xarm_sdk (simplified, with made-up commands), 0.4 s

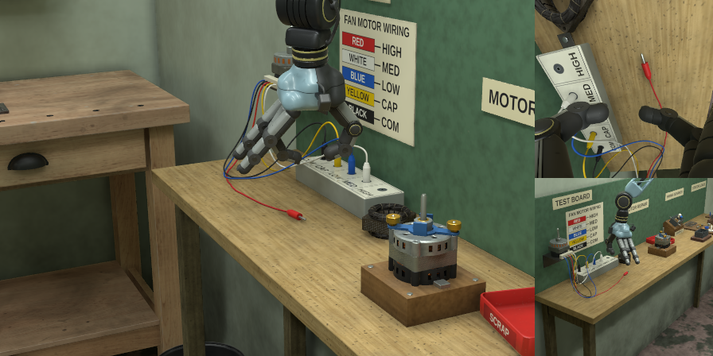R 743 -224 96, 10 9 -99, -86 51 -4, 39, tips 0 -32 158, 30 125 157, 0 30 160, -30 125 156. Camera -238 -1357 522, 59 76 -29, 78 -62 -3
arm.set_servo_cartesian([743.4, -223.8, 95.8, -177.6, 7.6, -120.2])
arm.set_gripper_position(216)
arm.move_thumb(0.0, -32.0, 157.8)
arm.move_index(30.3, 124.7, 157.0)
arm.move_middle(0.0, 30.1, 160.1)
arm.move_ring(-30.3, 125.3, 156.4)

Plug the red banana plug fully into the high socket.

arm.set_servo_cartesian([724.3, -198.7, 85.2, -179.9, -8.1, -112.3])
arm.set_gripper_position(215)
arm.move_thumb(0.0, -32.3, 157.8)
arm.move_index(30.3, 124.2, 157.8)
arm.move_middle(0.0, 29.8, 159.9)
